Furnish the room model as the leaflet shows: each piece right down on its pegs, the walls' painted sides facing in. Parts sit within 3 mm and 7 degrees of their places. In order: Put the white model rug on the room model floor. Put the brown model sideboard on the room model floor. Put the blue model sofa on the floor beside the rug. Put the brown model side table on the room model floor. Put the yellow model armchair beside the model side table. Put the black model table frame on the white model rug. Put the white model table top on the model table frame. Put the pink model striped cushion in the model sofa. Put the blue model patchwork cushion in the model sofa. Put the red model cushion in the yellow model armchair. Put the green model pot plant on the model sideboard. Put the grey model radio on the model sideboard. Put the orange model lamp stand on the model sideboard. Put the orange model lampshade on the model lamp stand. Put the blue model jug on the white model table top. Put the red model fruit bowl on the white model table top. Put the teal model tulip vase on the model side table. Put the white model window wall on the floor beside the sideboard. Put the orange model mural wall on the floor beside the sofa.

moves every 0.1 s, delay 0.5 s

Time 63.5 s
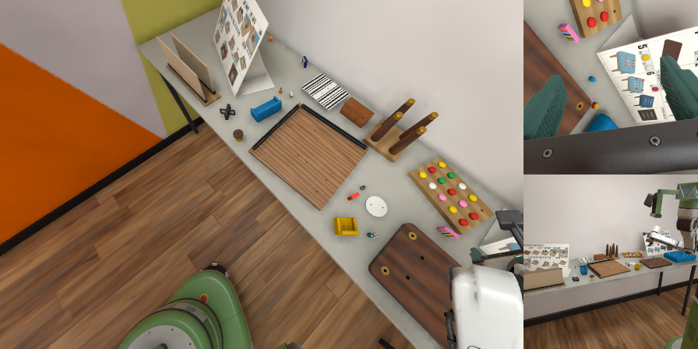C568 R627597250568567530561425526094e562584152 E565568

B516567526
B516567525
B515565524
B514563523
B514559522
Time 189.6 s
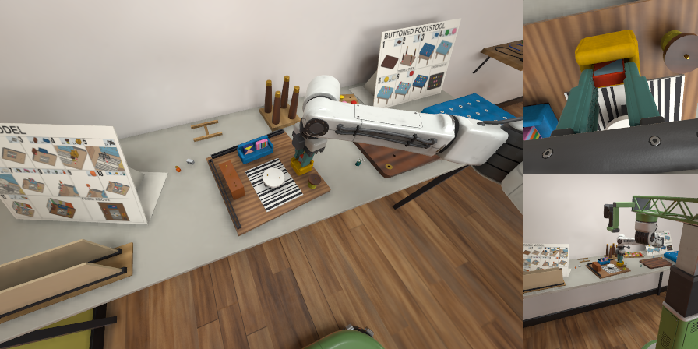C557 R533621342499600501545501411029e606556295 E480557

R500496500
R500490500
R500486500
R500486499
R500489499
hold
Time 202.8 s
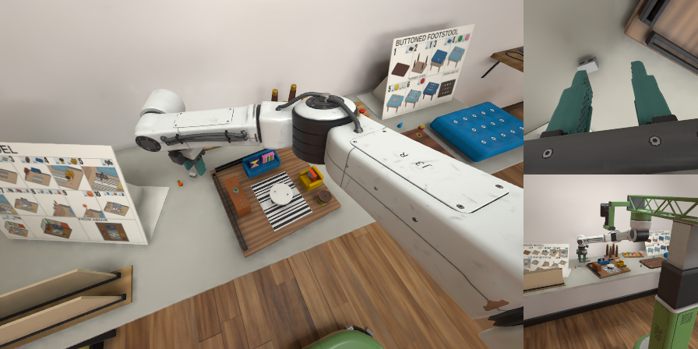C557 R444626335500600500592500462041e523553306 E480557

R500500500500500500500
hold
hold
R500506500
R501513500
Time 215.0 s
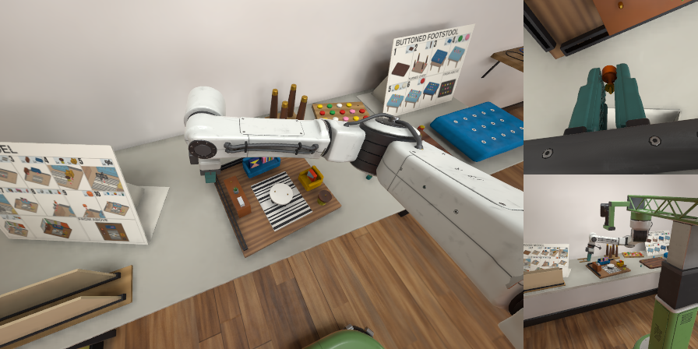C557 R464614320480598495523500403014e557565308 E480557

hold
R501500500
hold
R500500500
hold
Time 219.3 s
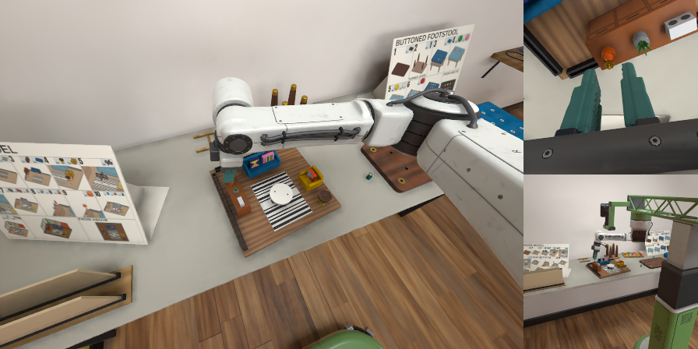C557 R475610319481598496521500402024e572554310 E480557

hold
R503494506499502505514
R505489511498504511500
R508486515498506515500
R508484516498507518500
R509483517498507519500e536516483
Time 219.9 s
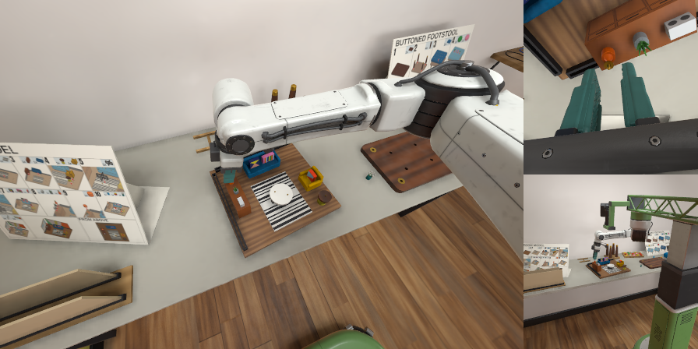C557 R475610319480598495521500402024e572544313 E480557

R509483517498507518500
R508484516499506518500
R508485516499506518500
R507487514500506517500
R505489512500505514500
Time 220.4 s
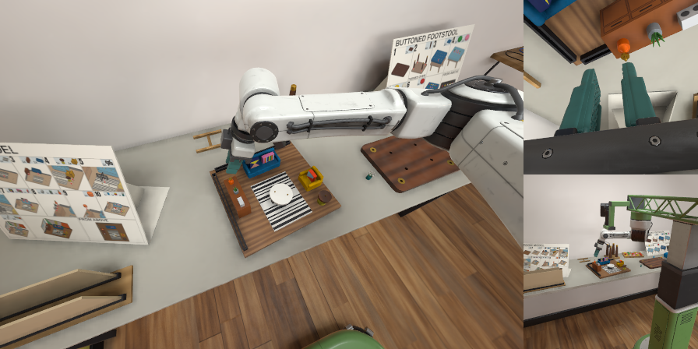C557 R478605325461592495513500401029e585549308 E480557

R503493507500503508500
hold
hold
hold
hold
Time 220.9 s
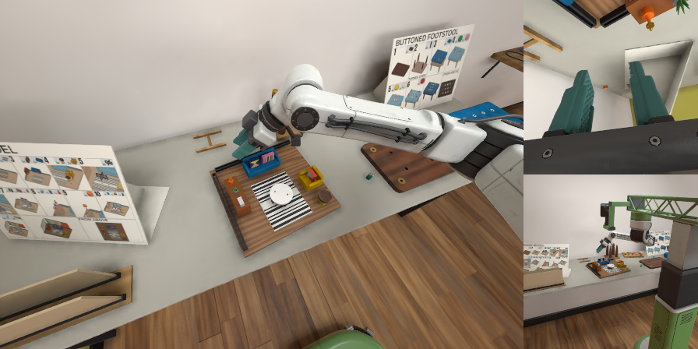C557 R483596333433574500501500400038e600560298 E480557

hold
R500501499
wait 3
B501502500
B506506500
B512513500
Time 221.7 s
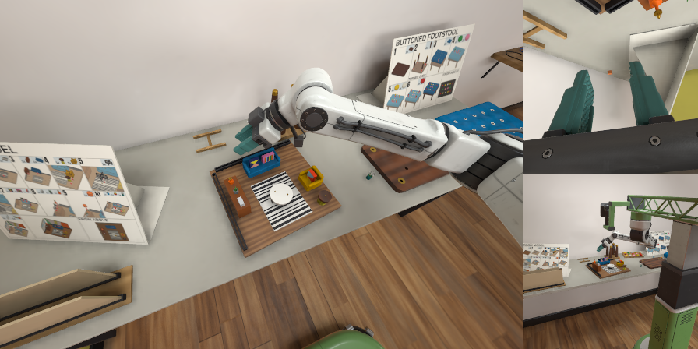C557 R483595335428569501498500400038e602563295 E480557

B517520500
B522526500
B527530500
B532534500
B534538500
B536541501
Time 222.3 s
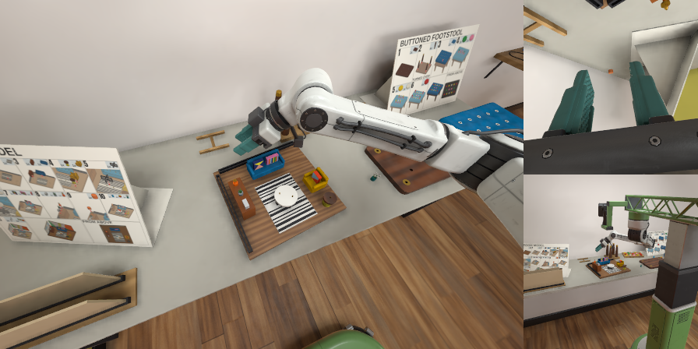C557 R483595335428569501498500400038e603563295 E480557

B537542501
B537541500
B535539500
B533537500
B530534500
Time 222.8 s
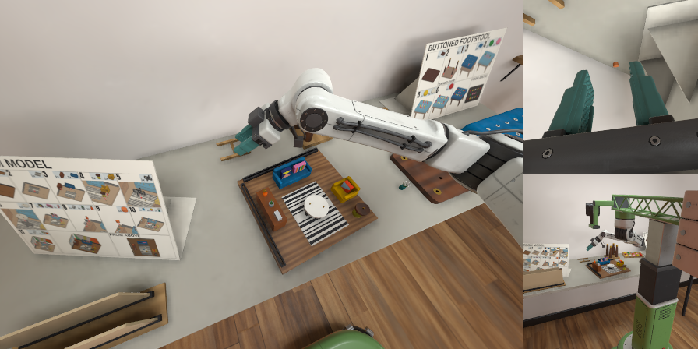C557 R483595335428569501498500400038e605563294 E480557

B526529500
B521523500
B516517500
B510511500
hold
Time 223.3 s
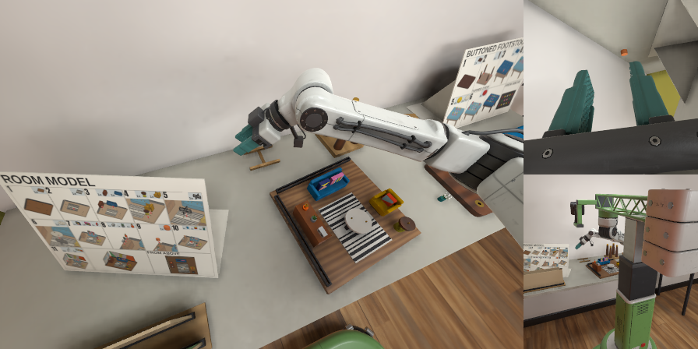C557 R483595335428569501498500400038e604563294 E480557

hold
hold
hold
E498500
E482503
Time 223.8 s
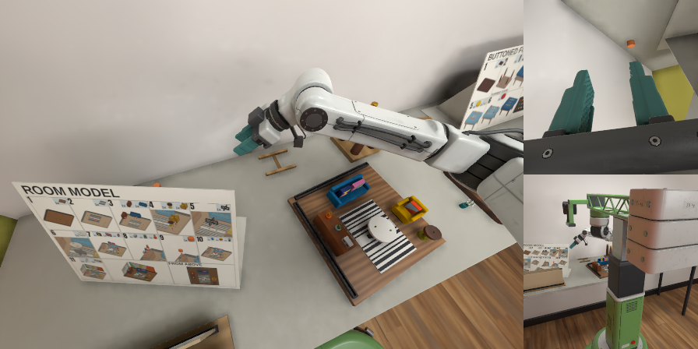C557 R483595335428569501498500400038e602563295 E480557

E457507
E437510
E436510
E456507
hold
hold
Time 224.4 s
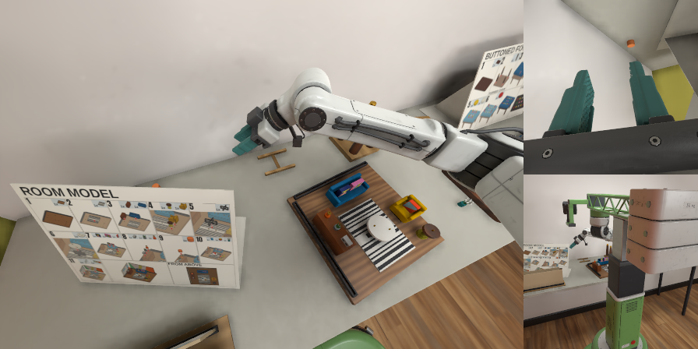C557 R481595335428569500500500400038e601563297 E479558

hold
hold
hold
hold
R494503497
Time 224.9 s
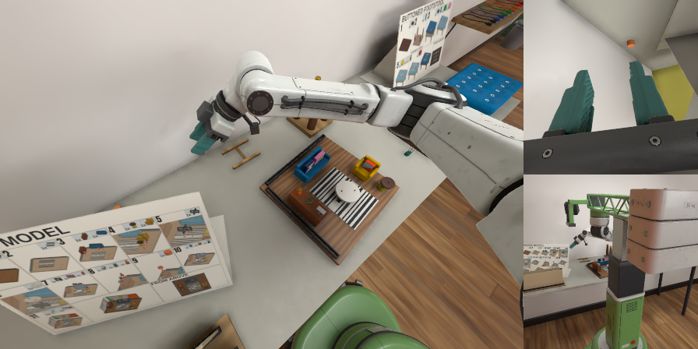C560 R455594327430569481527500404038e580562322 E463560

R486507494
R475513489
R466518486
R461521484
R460521483e462510499
R460520483
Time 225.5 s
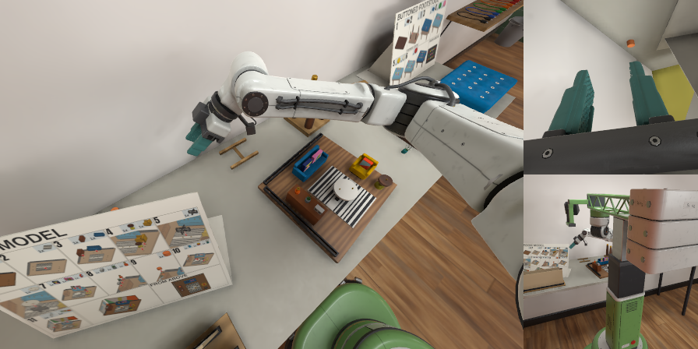C560 R452595326430569480528500404038e578562323 E463560

R460521483501500500500
R460521483
R460521483500500499500
R460520482
R460520482e460505489
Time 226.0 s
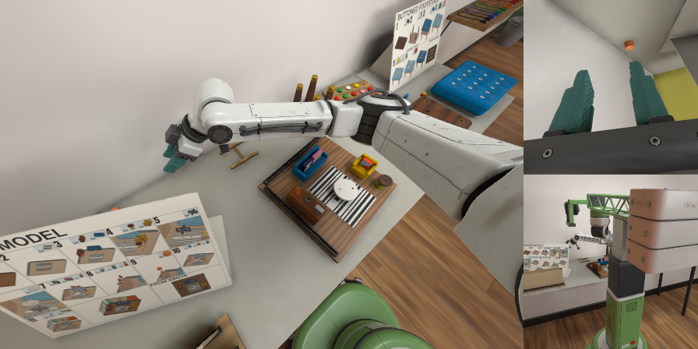C560 R433605318431569480528500404038e562568323 E463560

R461519481e461503487
R461517482e461502485
R465515483e464502485
R469513485e468501485
R470510485e470499484
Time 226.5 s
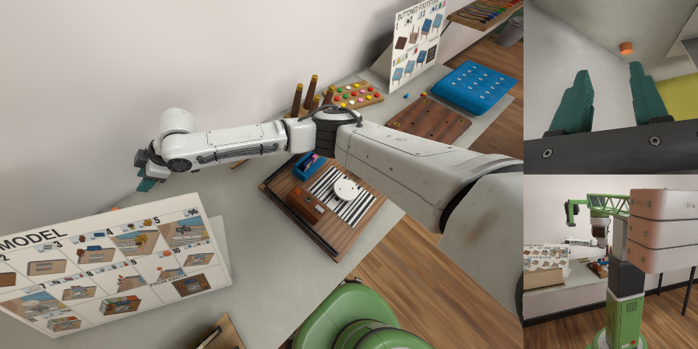C560 R412617308432570479529500404038e540573319 E463560

R471510485e471498484
R478508488
R486504493
R492501496
R496500498
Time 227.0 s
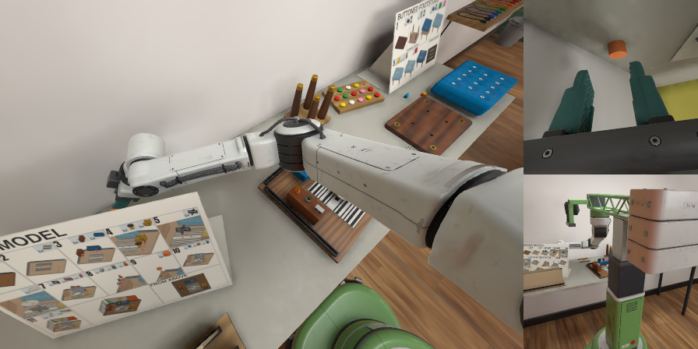C560 R393625299432570480528500404038e520574311 E463560

R499500500
hold
hold
R502506500
R503513500500499501500
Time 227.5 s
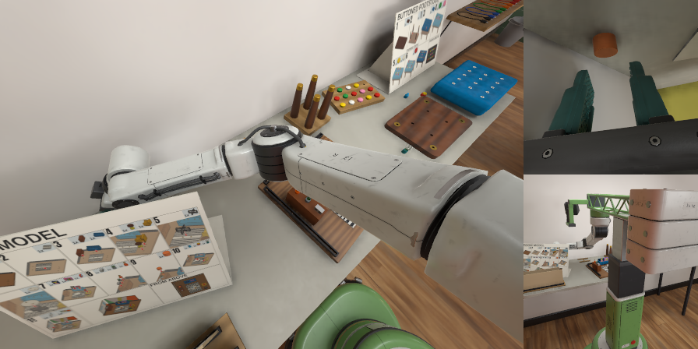C560 R384628294431570480528500404038e509573305 E463560

R502515500
R501512500
R500507500
hold
hold
R501499500501500500478
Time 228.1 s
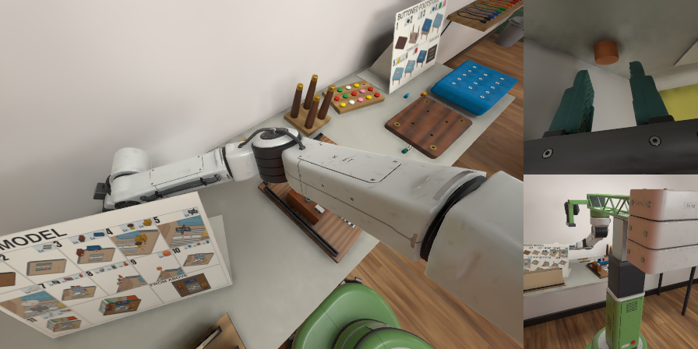C560 R384631294431569479529500404038e509574304 E463560

hold
hold
hold
hold
hold
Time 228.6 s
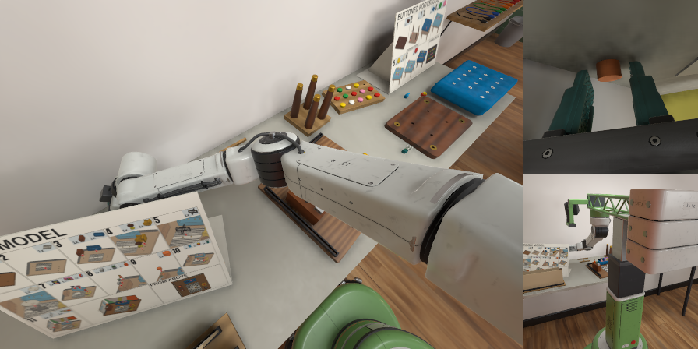C560 R384635294431569479529500404038e509576303 E463560

hold
hold
R500500500
R500500500500500500490
hold
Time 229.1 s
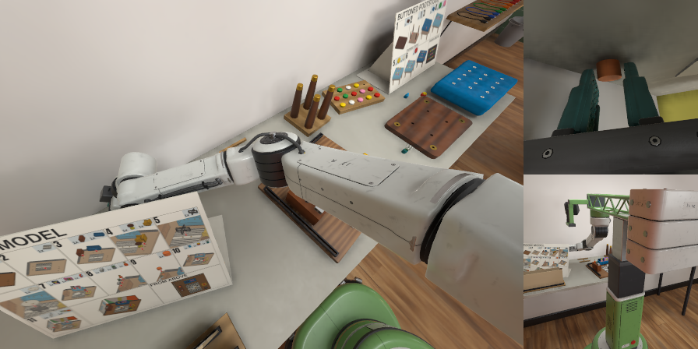C560 R384634294431569480529501404023e509576303 E463560

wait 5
R502493500
R505486502
R510483505
R517485508
R525485512e527498517
R532483516e533497520
R536481518e537498519
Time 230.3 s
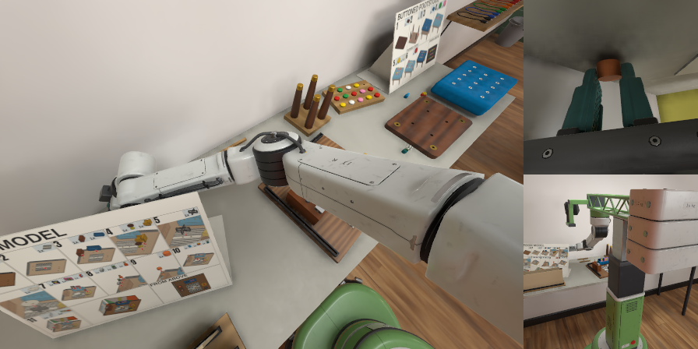C560 R385633294431569480529501404022e509576303 E463560

R538482516e538498517
R539482515499499499500
R540483513499498499500
R541483510500496500500
R542483508500495500500
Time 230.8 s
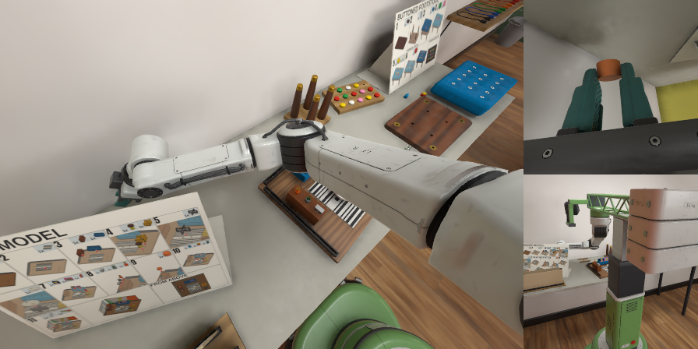C560 R397624301431569480529501404022e521575311 E463560

R545483506500494500500e542488512
R549484505500493500500
R551483504499492500500
R551482503499492499500
R552482504500492499500
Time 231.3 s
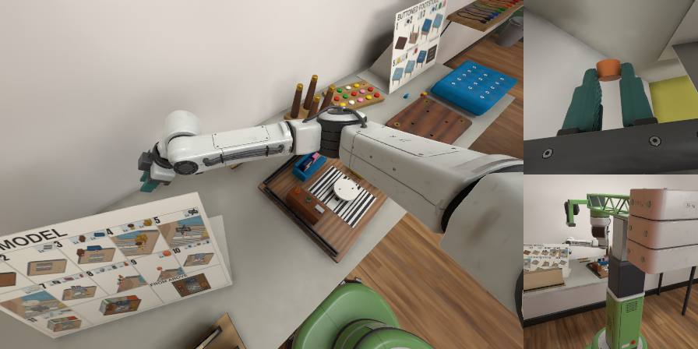C560 R419615308432569478532501405022e543574319 E463560

R552483504500492500500e545481500
R553484502500490500500e544481497
R553486500499489499500e541484494
R553489498499487500500e539487491
R554492496500485500500
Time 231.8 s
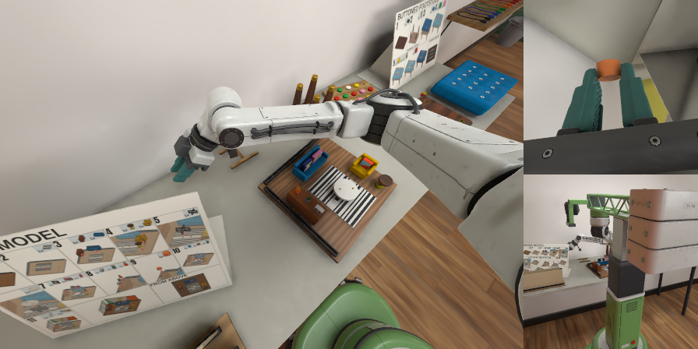C560 R445605310435570469543501410022e567568323 E463560

R554494494500484500500
R554496492500483500500
R554498491500481500500
R554500490499480500500e524491488
R554501489499480499500e522490489
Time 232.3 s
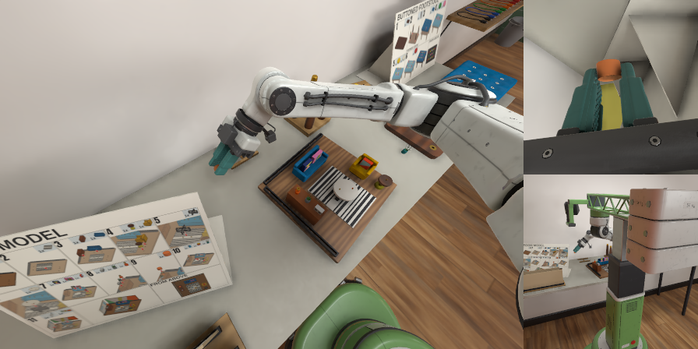C560 R473599311442569458560501420022e590560320 E463560

R553501489500481499500e522491488
R549506490500483500500e520493487
R543511492499485500500e517497487
R529513495500490500500
R515512497500494500500
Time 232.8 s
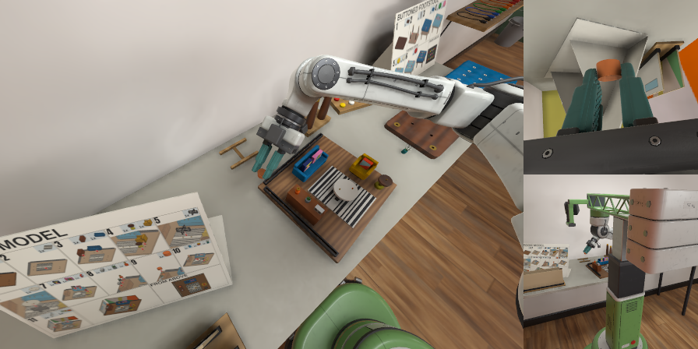C560 R502598306458569441582501443022e607556313 E463560

R507508499
R503504500
hold
hold
hold
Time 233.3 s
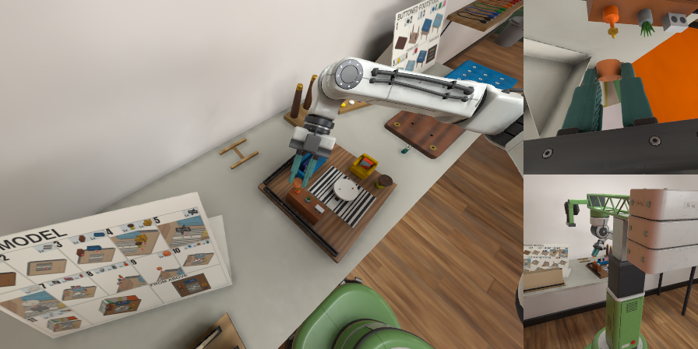C560 R523603302474570433593501465022e616554306 E463560

hold
hold
hold
R500499501
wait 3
R501503499
R502506499
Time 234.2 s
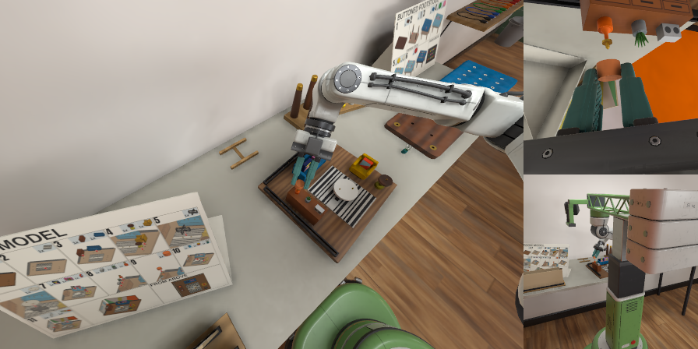C560 R524604302475569433594501466022e617555305 E463560

R502507500
R501507500
R500507500
R500506500
R500505500
R500504500
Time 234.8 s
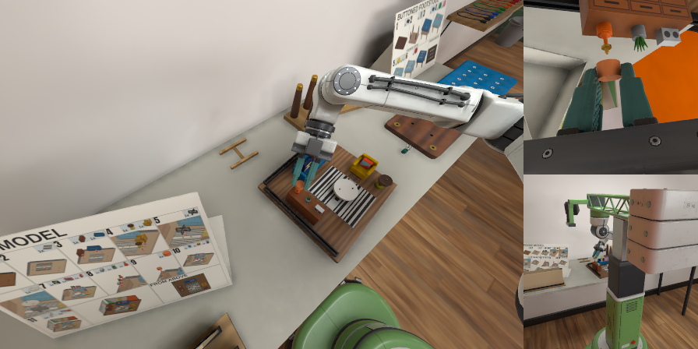C560 R525606302475569433594501466022e617555305 E463560

hold
hold
R500501500500500500510
hold
hold
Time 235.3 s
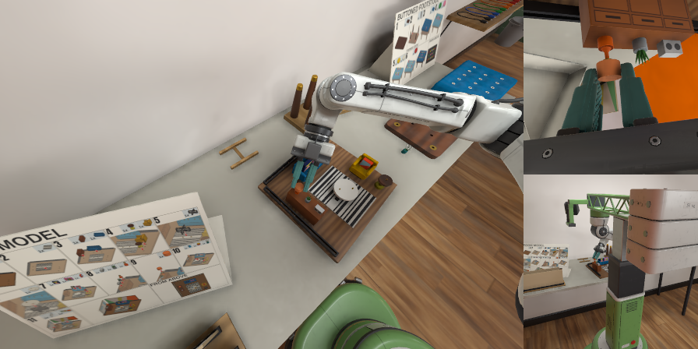C560 R525609302475569433594501466022e616557304 E463560

hold
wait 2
R500496500
R500491500
R500488500
R500487500
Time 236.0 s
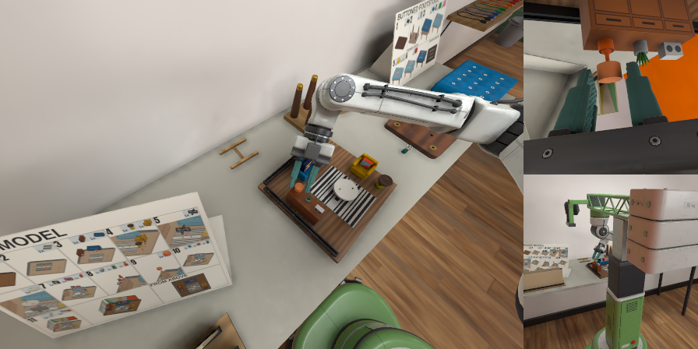C560 R525609302475569433594501466032e616558304 E463560

R500490499
R500495499
hold
hold
R501499506501500499497
R502498514502501499500e500492504
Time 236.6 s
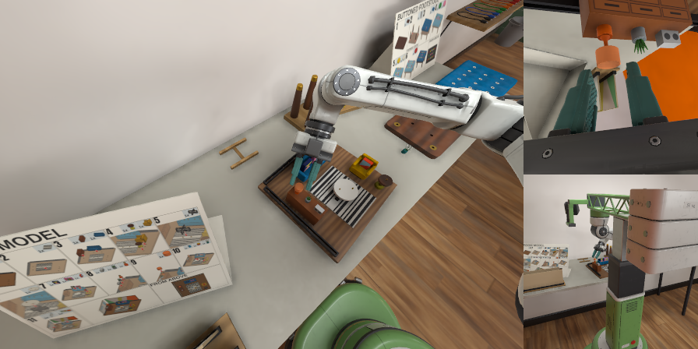C560 R525605302475569433594501466032e617556304 E463560

R504498523504503498500
R506499531506504498500
R507500539508505497500
R507500542510505496500
R506500540510505495500e497486508
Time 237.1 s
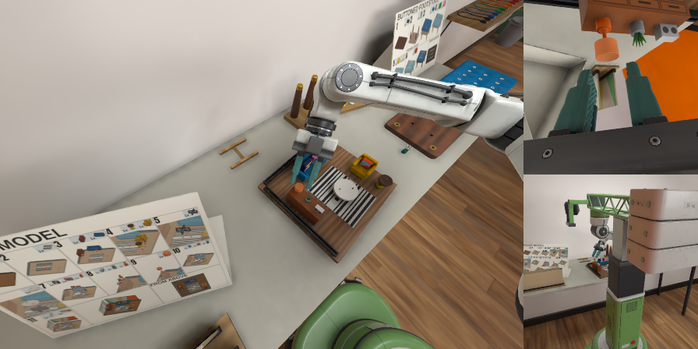C560 R525604303475570433594501466032e617555305 E463560

R504500534508505496500e496487508
R503501525506504497500
R502501516504503498500
R500500507
R500500502
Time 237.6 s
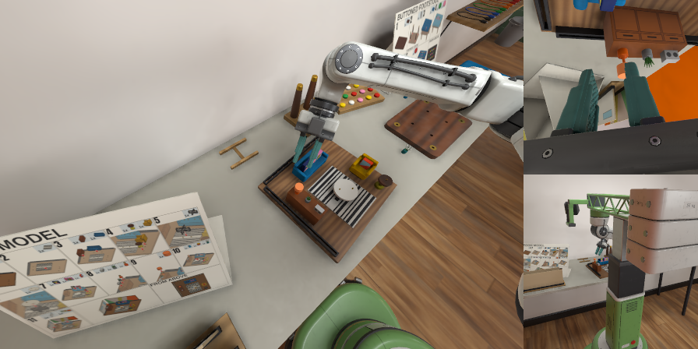C560 R528603320474578444591501459029e616550308 E463560

hold
hold
hold
hold
B500499500
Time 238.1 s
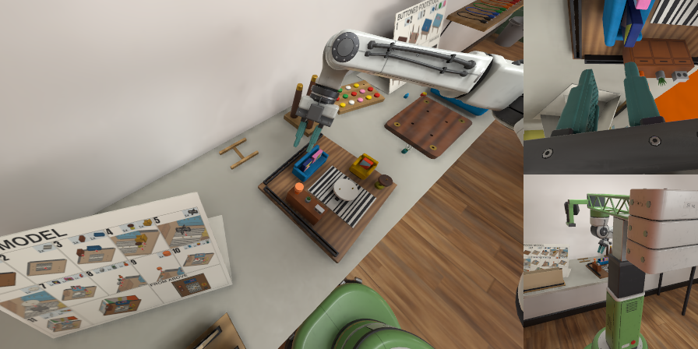C560 R529604332475585453589501453029e614546311 E463560

B498496500
B496492500
B495488500
B494484500
B492480500
B489477500
B488473500
